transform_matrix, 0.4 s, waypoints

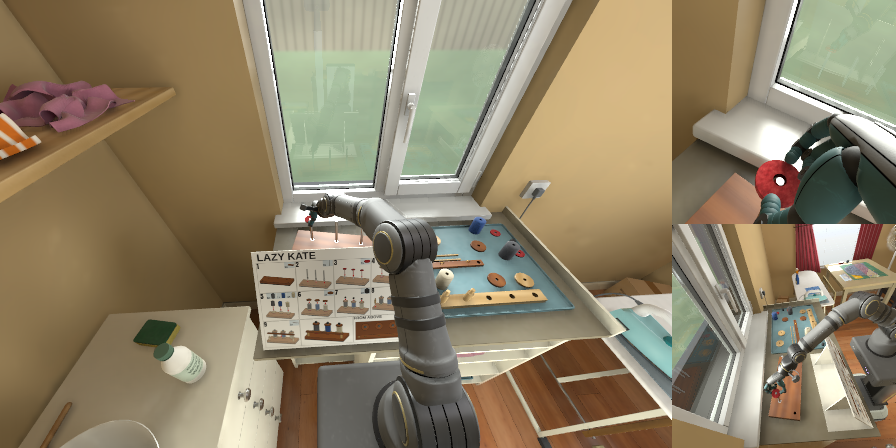R 650 215 139, 3 45 -89, 100 -5 0, 21, tips 14 16 91, 14 62 92, 5 37 56. Base. Camera 22 154 716, 72 -5 -69, -6 -100 0
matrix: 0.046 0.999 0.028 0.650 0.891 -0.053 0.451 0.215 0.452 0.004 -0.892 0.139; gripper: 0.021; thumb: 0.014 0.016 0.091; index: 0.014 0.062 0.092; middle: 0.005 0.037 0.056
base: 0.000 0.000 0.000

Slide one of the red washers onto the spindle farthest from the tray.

matrix: 0.046 0.999 0.028 0.650 0.891 -0.054 0.451 0.214 0.452 0.004 -0.892 0.095; gripper: 0.006; thumb: 0.014 0.019 0.090; index: 0.014 0.058 0.091
